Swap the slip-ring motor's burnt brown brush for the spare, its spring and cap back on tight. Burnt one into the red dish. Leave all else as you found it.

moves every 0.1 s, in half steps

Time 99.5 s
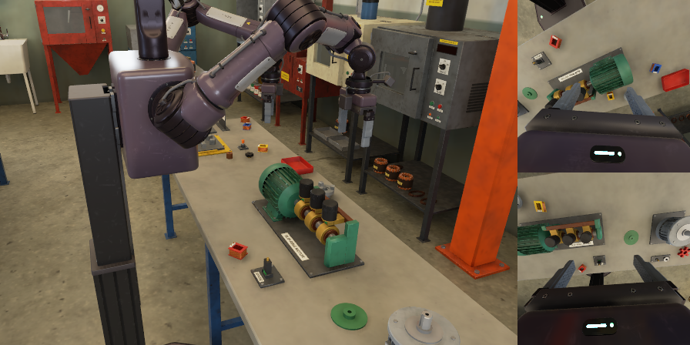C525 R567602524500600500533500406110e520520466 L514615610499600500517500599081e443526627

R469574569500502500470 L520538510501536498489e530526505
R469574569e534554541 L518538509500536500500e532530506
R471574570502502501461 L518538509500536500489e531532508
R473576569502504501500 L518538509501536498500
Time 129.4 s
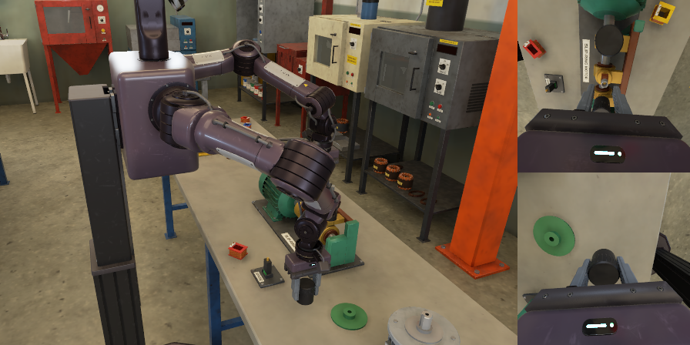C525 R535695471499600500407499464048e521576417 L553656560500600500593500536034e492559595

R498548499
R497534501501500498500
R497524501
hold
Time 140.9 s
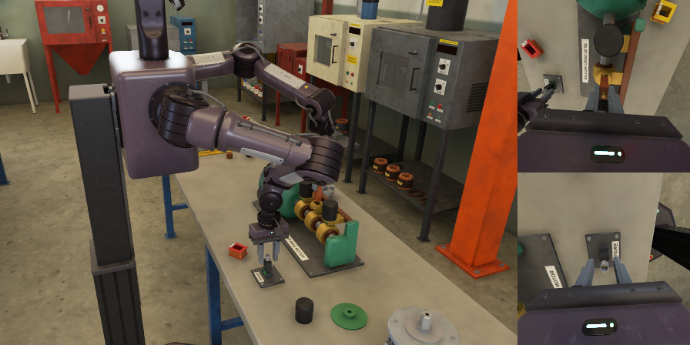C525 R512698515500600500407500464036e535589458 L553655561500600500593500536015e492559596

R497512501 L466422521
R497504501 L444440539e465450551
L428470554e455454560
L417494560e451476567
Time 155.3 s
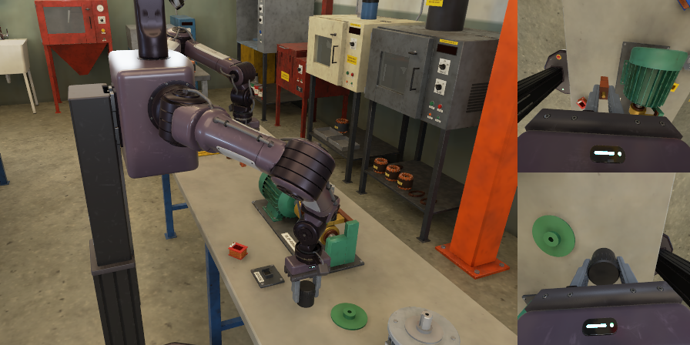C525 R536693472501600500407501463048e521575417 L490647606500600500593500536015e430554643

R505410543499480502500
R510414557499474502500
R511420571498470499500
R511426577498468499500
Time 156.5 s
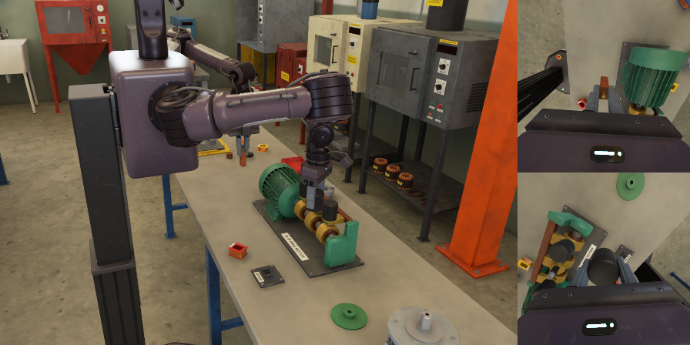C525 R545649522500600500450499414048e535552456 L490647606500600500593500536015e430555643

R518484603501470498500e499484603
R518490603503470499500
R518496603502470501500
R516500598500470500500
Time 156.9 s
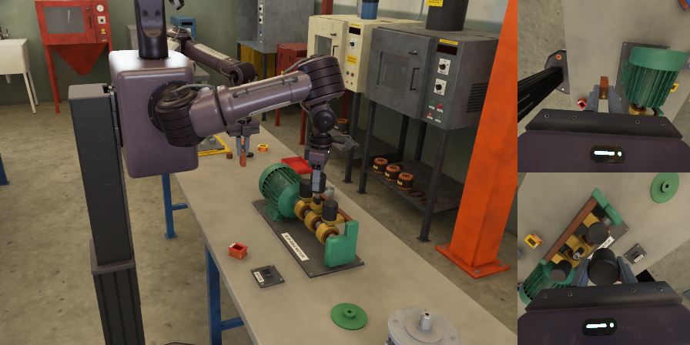C525 R549647542500600500468500405048e534550479 L490647606500600500593500536015e430554643

R514512587501476498500
R510528568501484498500
R506540539501490498500
R502544516
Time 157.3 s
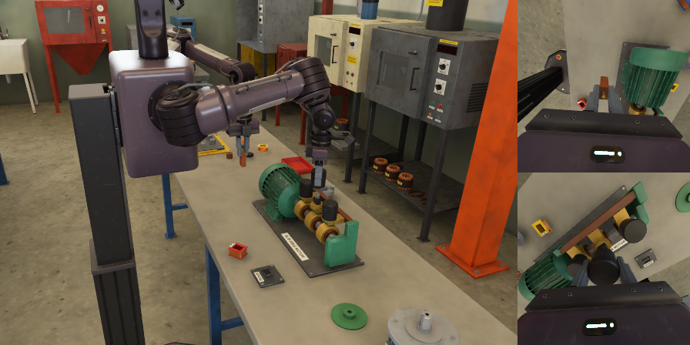C525 R553652560500600499485499401048e530555495 L490647606500600500593500536015e430554642

R499536504
R498524499
R497512501
hold
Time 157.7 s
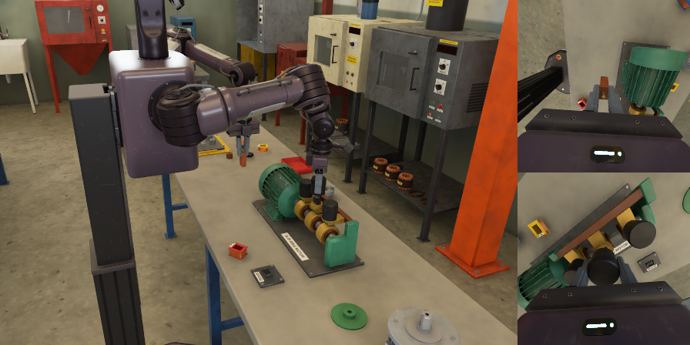C525 R553658560500600500485500401048e530558496 L490647606500600500593500536015e431554642

hold
hold
R498512499
R498528499
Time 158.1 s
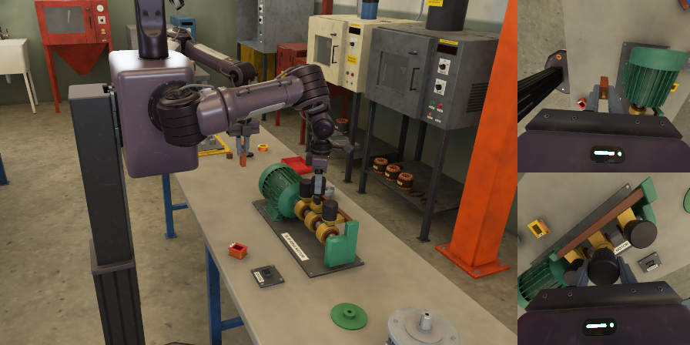C525 R553659560500600500485500401048e530559497 L490647606500600500593500536015e430554643

R497538501
R497540501
R496536500
R497524501500508500500
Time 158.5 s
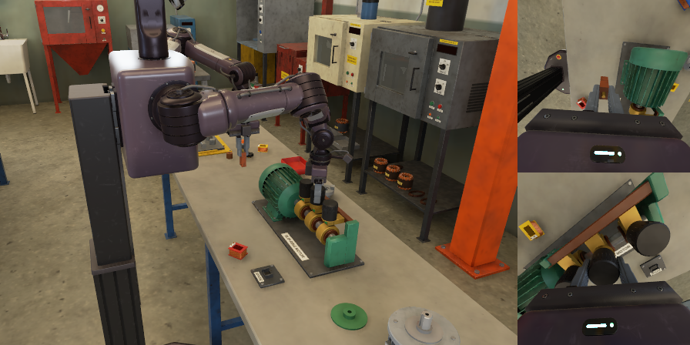C525 R553668560500600500485500401048e530564498 L490647606500600500593500536015e430554643

R497512501500546500500
R497502501500588500500
R497502501500606500500
R497502501500610500500
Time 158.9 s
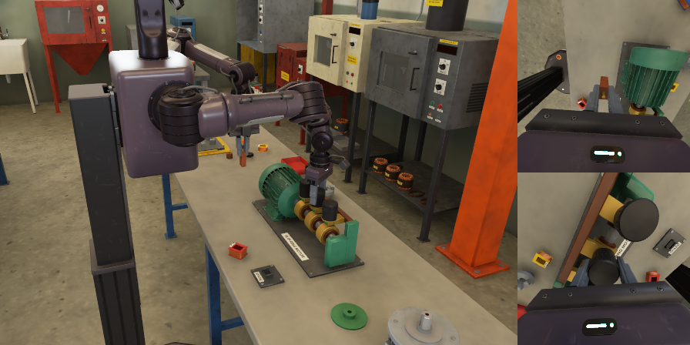C525 R553669560500600500444500417048e530569497 L490647606500600500593500536015e430554643

R497502501500612500500
R497502501500610500500
R497502501500610500500e501518498
R496502500500610500500e501506498
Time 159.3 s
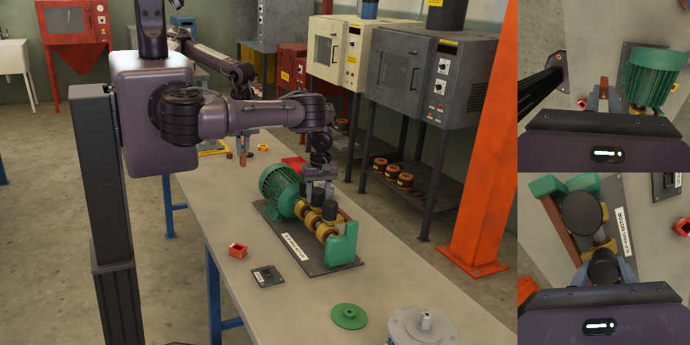C525 R553669560500600500400500495048e531574496 L490647606500600500593500536015e430554643

R496502500500610500500e501502503
R496502500500610500500e500502500
R496502500500612500500e500502500
R496502500500612500500e500506500
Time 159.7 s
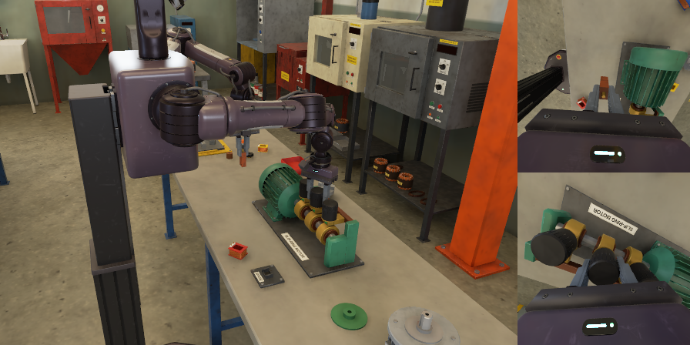C525 R553669560500600500429500571048e531574496 L490647606500600500593500536015e430555643

R496502500500610500500e500506500
R495502502500610500500e499498504
R495502502500610500500
R495502502500610500500e499504502
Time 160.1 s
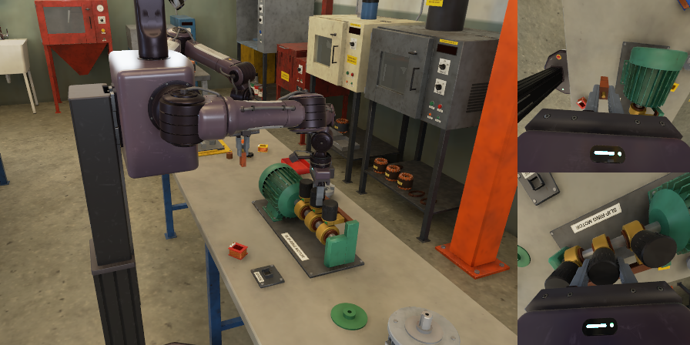C525 R553669560500600500494500600048e531575495 L490647606500600500593500536015e430554643

R495502502500610500500e500496506
R495502502500610500500e500496506
R495502502500610500500
R495502502500610500500e499504502
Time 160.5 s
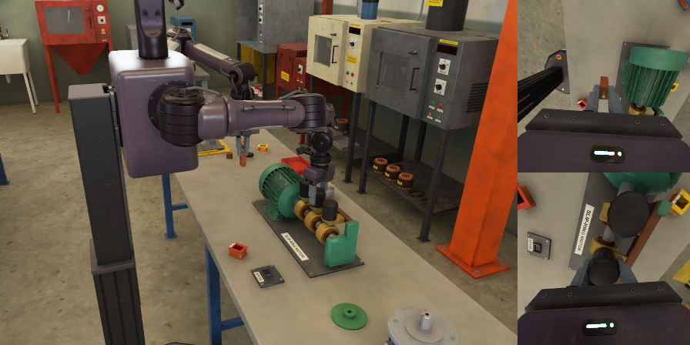C525 R553669560500600500576500565048e531575495 L490647606500600500593500536015e430554642

R495502502500612500500e500496506
R495502502500610500500
R495500502500608500500e500506500
R497500503500610500500e499496504
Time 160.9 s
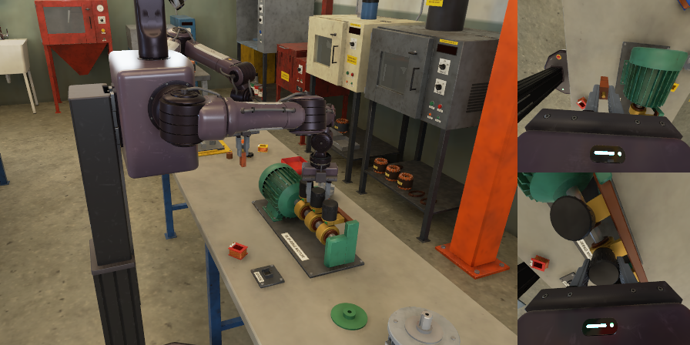C525 R553669560500600500599500487048e531575495 L490647606500600500593500536015e430554642

R497500503500610500500e499498504
R497500503500610500500e499500504
R497500503500610500500
R497500503500602500500
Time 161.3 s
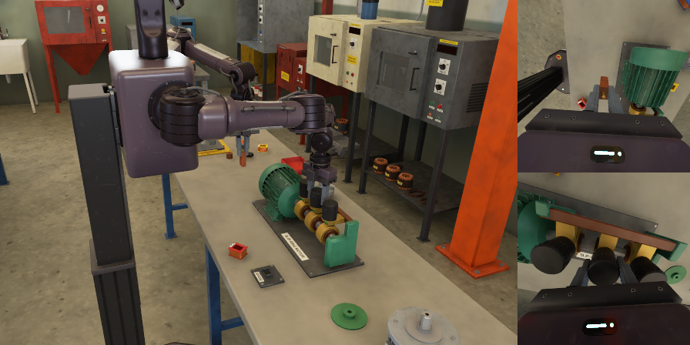C525 R553669560500600500565500424048e531575495 L490647606500600500593500536015e430554643

R497500503500562500500
R497500503500522500500
hold
hold
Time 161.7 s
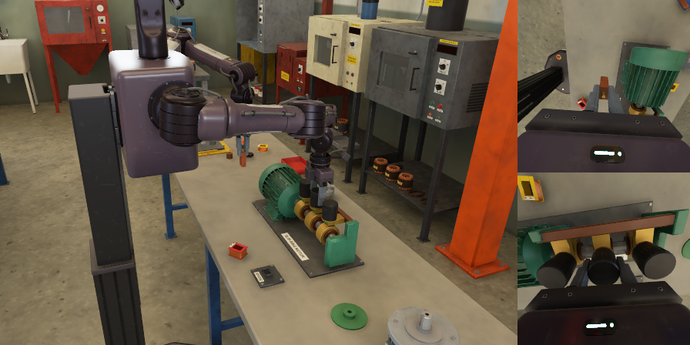C525 R553669560500600500532500405048e531577495 L490647606500600500593500536015e430554643

R497500501
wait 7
R497500501500500500510
R497500501500500500509
hold
hold
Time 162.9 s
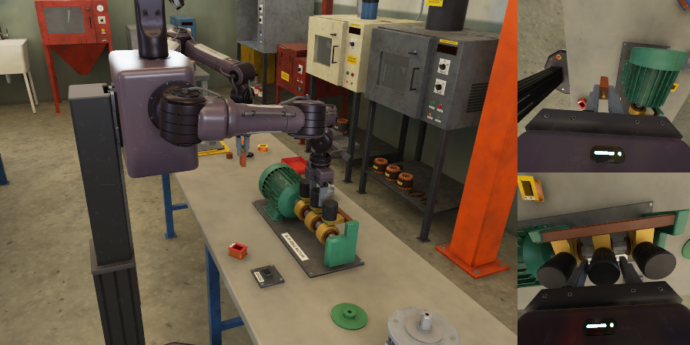C525 R553669560500600500532500405058e531577495 L490647606500600500593500536015e430554643

hold
R497498501500472500500
R497500501500428500500e498472506
R497500501500400500500
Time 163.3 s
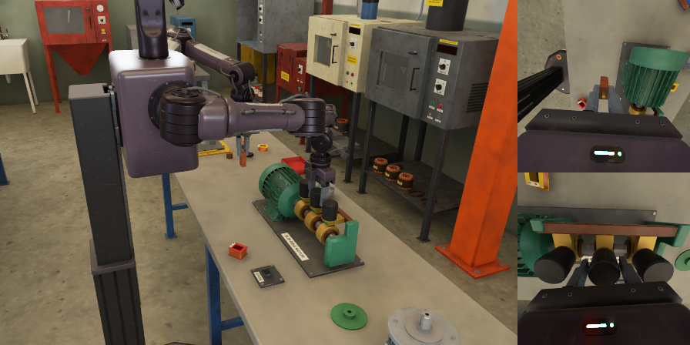C525 R553670560500600500555500416057e531575496 L490647606500600500593500536015e431554642

R496498500500394500500
R496500500500394500500
R497500501500392500500
R497498501501392498500
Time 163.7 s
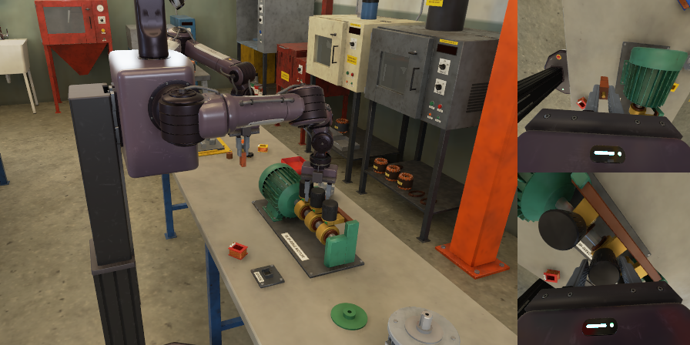C525 R553670560500600500598500483057e530570497 L490647606500600500593500536015e431554643

R497498501501394498500e496470509
R497500501500394500500
R497500501500392500500
R496500500500392500500e495486507
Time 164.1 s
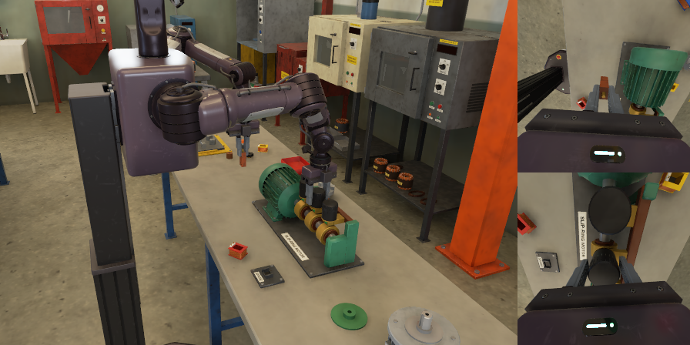C525 R553670560500600500580500560057e529563499 L490647606500600500593500536015e431554643

R497498501500394500500e499498502
R498500499498394499500e502504501
R500498500501392498500e501504498
R497500501500392500500e499502502
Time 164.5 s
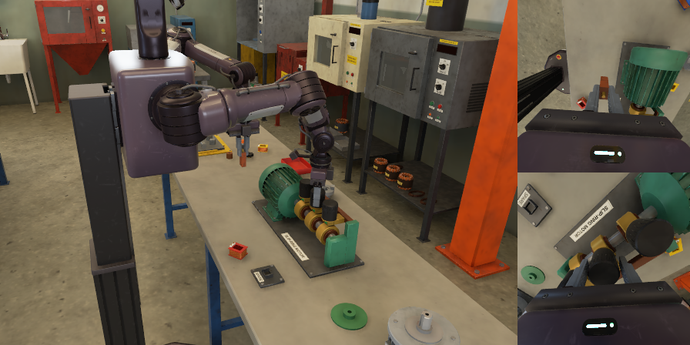C525 R553670560500600500512500599057e529563499 L490647606500600500593500536015e431554642

R497498501500392500500e499500502
R497498503500394500500e502500501
R497500501500394500500e499502502
R497500501500392500500e499502502
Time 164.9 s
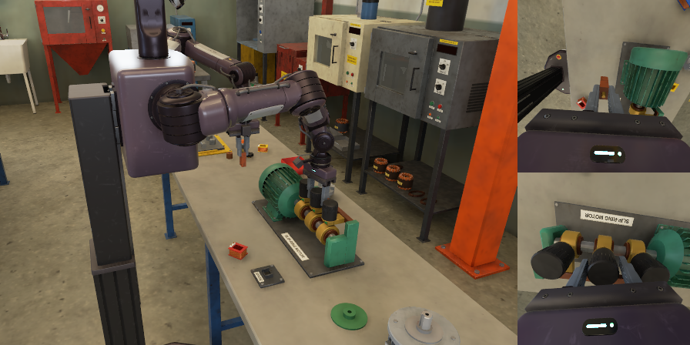C525 R553669560500600500436500577057e529563500 L490647606500600500593500536015e431554642

R497500501500392500495e503502499
R497500501501392498500e500498500
R498500499500394500500e500504500
R497498501500422500500
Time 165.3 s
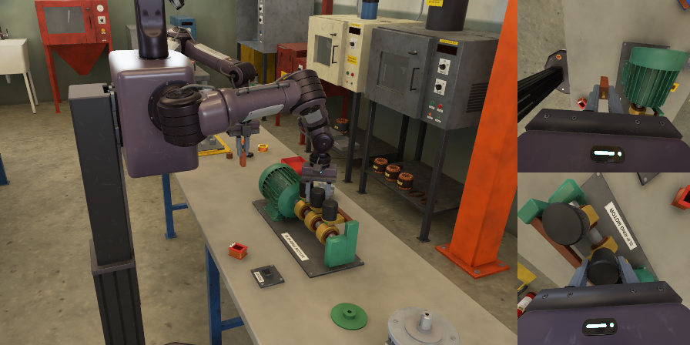C525 R553670560500600500400500506052e529563500 L490647606500600500593500536015e431554643

R497500501500464500500
hold
R496498500500500500488
hold
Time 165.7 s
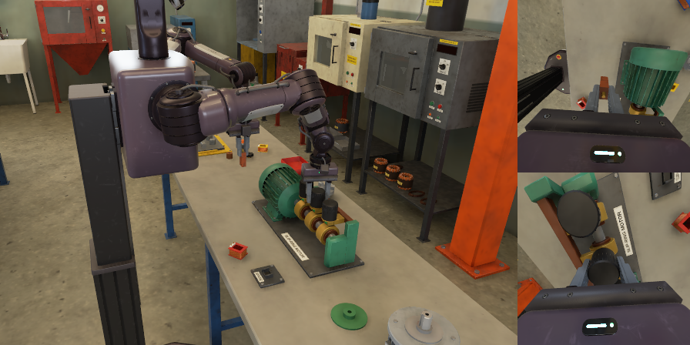C525 R553670560500600500401500490048e528562500 L490647606500600500593500536015e430554642

hold
R496498500500530500500
R496498500500572500492
R496498500500600500500
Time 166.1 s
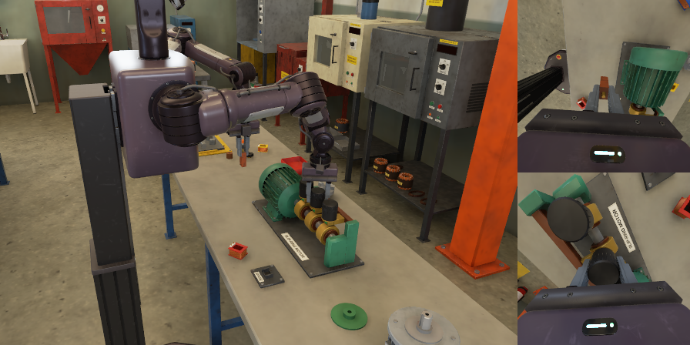C525 R553670560500600500400500506047e529564499 L490647606500600500593500536015e430554643

R496498500500608500500
R496498500500608500500
R496498500500608500500
R496498500500608500500
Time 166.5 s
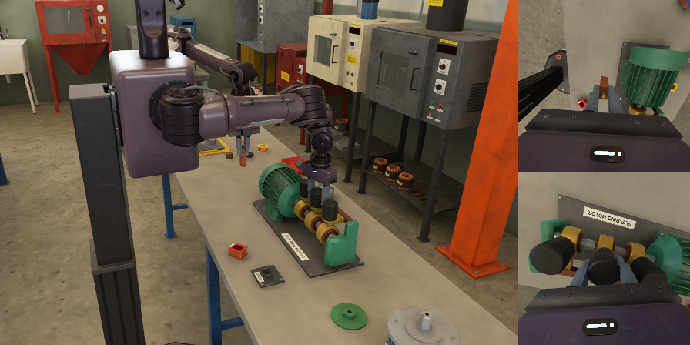C525 R553670560500600500443500582047e530571497 L490647606500600500593500536015e430554643

R496498500500608500500
R495498502500608500500e499516497
R495498502500606500500e499500504
R495498502500606500500
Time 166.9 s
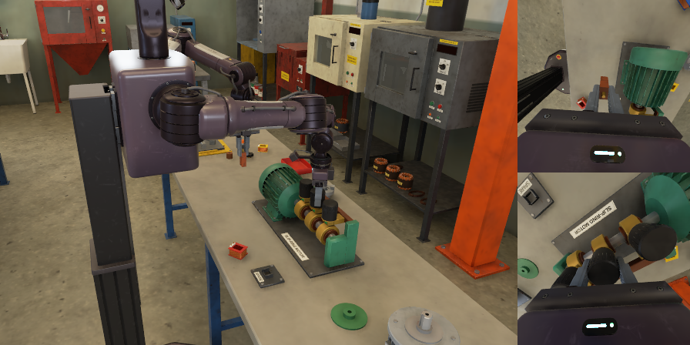C525 R553670560500600500521500598047e531574496 L490647606500600500593500536015e430554643

R495498502500608500500e500504504
R495498502500608500500e499498502
R495498502500608500500e499500502
R495498502500608500500e499500502
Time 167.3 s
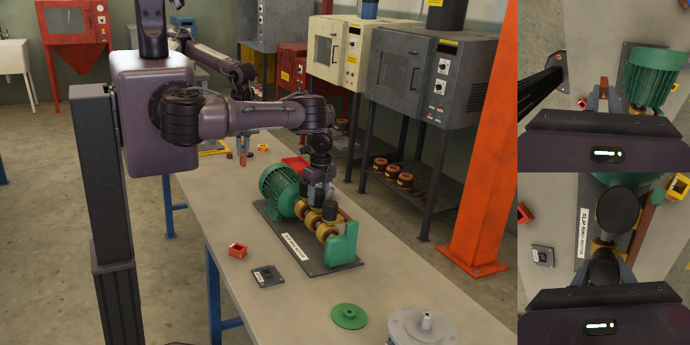C525 R553670560500600500580500560047e531575495 L490647606500600500593500536015e430554643

R495498502500608500500e499500502
R495498502500608500500e499502502
R497498503500606500500e499502504
R497498503500606500500e499500504
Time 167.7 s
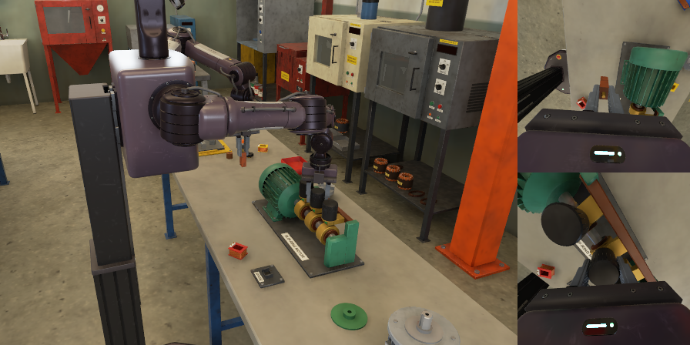C525 R553670560500600500596500473047e531575495 L490647606500600500593500536015e430554643

R497498503500608500500e499500504
R497498503500608500500e498502499
R497498503500608500510
R497498503500580500509e498508499
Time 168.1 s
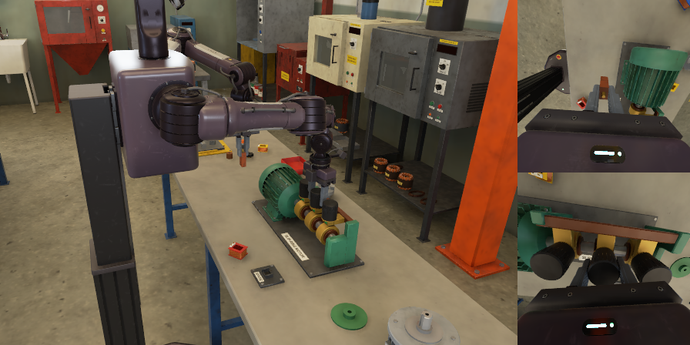C525 R553670560500600500547500411047e531576495 L490647606500600500593500536015e430554643

R497498503500536500500
hold
hold
R498500499
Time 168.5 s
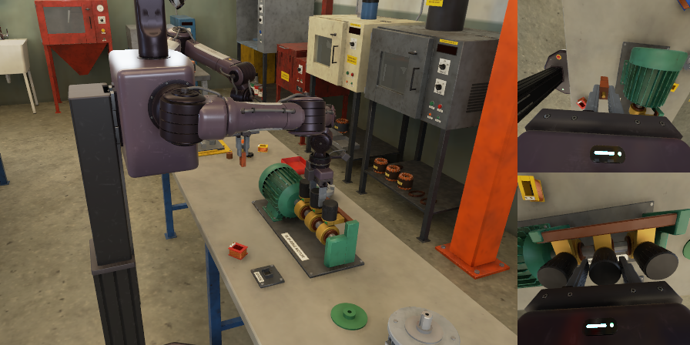C525 R553670561500600500532500405056e530576496 L490647606500600500593500536015e430554643

hold
hold
hold
R497500501500492500500
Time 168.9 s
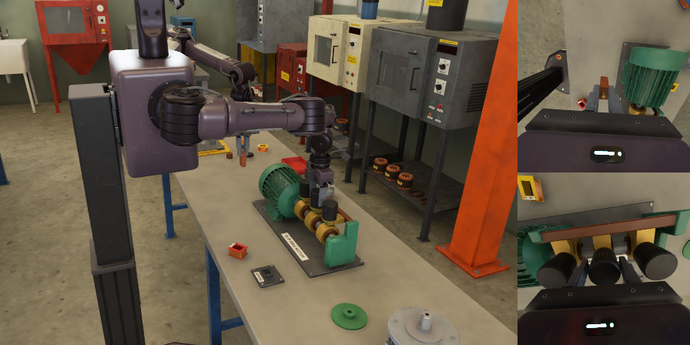C525 R553670560500600500533500406056e530576496 L490647606500600500593500536015e431554643

R497500501500454500500
R497498501500414500500
R496498500500396500500
R497498501500394500500
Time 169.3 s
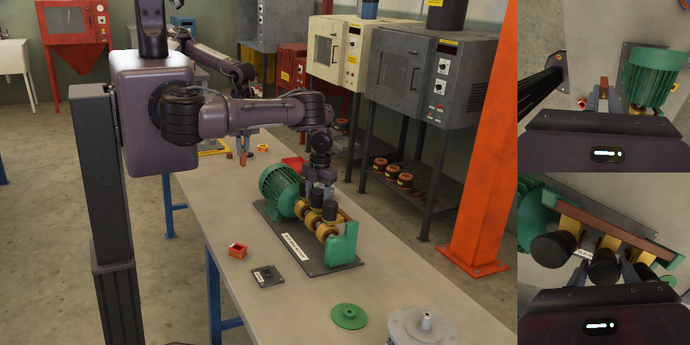C525 R553670560500600500582500443056e530573496 L490647606500600500593500536015e431554643

R497500501500394500500e496472511
R497498501500392500500
R498498499501392498500
R497500501501394498500
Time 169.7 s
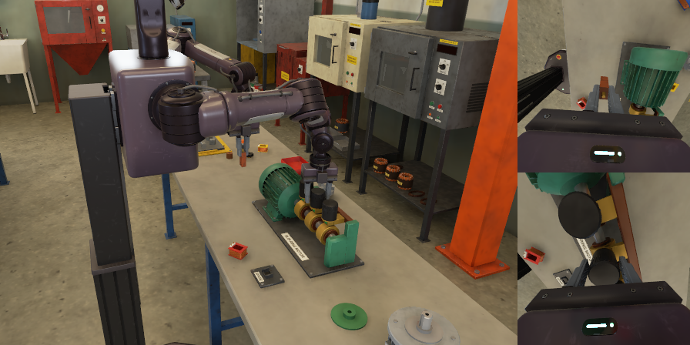C525 R553670560500600500599500511056e530567498 L490647606500600500593500536015e431554642

R497500501500394500500
R497498501500392500500
R497498501500394500500e499492504
R496500500500394500500e500504500
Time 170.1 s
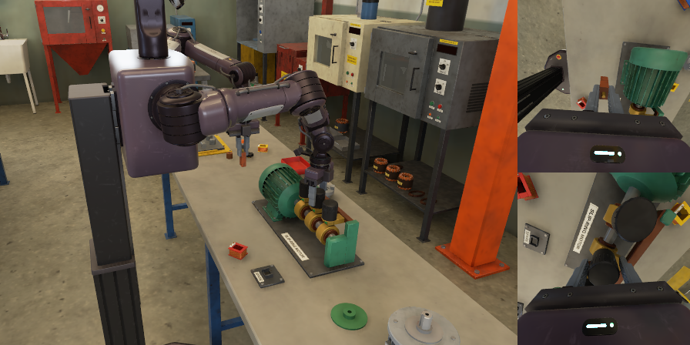C525 R553670561500600500552500585056e529563500 L490647606500600500593500536015e431554642

R498500499500392500500e503506497
R498500499501392498500e497504501
R497498501501392498500e497506501
R497498503500394500500e499502502
